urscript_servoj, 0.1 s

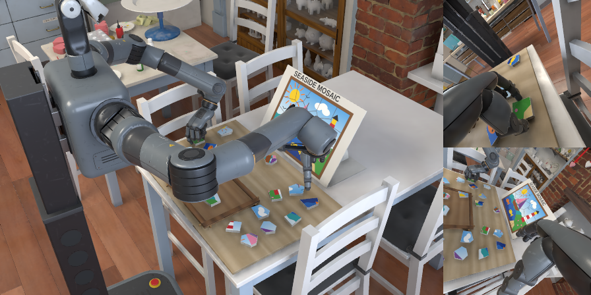R joints 29 99 -33 110 121 -51 -38, 522 -363 1016, 0 0 -100, 62 78 0, 96, tips 17 -13 122, 29 106 123, 6 107 125, -18 107 121. L joints 56 53 -81 77 110 -86 -133, 465 281 759, -2 0 -100, 94 33 -2, 23, tips 16 -18 124, 26 -71 125, 6 -44 73, -13 -40 64. Torso joints 681. Base. Camera -150 -1223 1903, 35 73 -59, 88 -47 -6
servoj([0.5041, 1.7359, -0.5715, 1.9150, 2.1058, -0.8914, -0.6704]) # right
rq_move(0) # right
set_thumb([0.017, -0.013, 0.122]) # right
set_index([0.029, 0.106, 0.123]) # right
set_middle([0.006, 0.107, 0.125]) # right
set_ring([-0.018, 0.107, 0.121]) # right
servoj([0.9723, 0.9336, -1.4146, 1.3465, 1.9211, -1.5051, -2.3150]) # left
rq_move(194) # left
set_thumb([0.016, -0.018, 0.124]) # left
set_index([0.026, -0.071, 0.125]) # left
set_middle([0.006, -0.044, 0.073]) # left
set_ring([-0.013, -0.040, 0.064]) # left
set_torso([0.681])
set_base([0.000, 0.000, 0.0000])

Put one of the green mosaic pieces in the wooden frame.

servoj([0.5038, 1.7367, -0.5713, 1.9154, 2.1065, -0.8910, -0.6707]) # right
servoj([0.9764, 0.9435, -1.4105, 1.3598, 1.9252, -1.5117, -2.3089]) # left
rq_move(235) # left
set_thumb([0.017, -0.026, 0.123]) # left
set_index([0.026, -0.064, 0.124]) # left
set_middle([0.006, -0.044, 0.070]) # left
set_ring([-0.013, -0.040, 0.061]) # left
set_base([0.000, 0.000, 0.0001])
